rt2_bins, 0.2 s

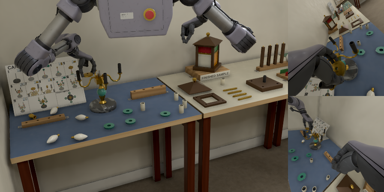R 394 -255 376, -21 25 -94, 66 75 5, 0, tips 15 41 124, 21 51 125, 5 49 125, -12 41 60, -27 39 55. L 319 287 247, 0 0 -100, -68 73 0, 50, tips 15 -14 125, 23 -79 125, 5 -79 125, -12 -42 57, -28 -39 52. Base. Camera -1379 -14 831, 92 0 -40, -2 -100 -5

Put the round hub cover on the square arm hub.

0 128 128 128 128 128 128 255 128 128 128 128 128 128 128 128 128 128 128 128 128 128 128 154 110 144 128 128 140 162 128 128 128 128 128 128 128 128 128 128 128 128 128 128 128 128 128 128
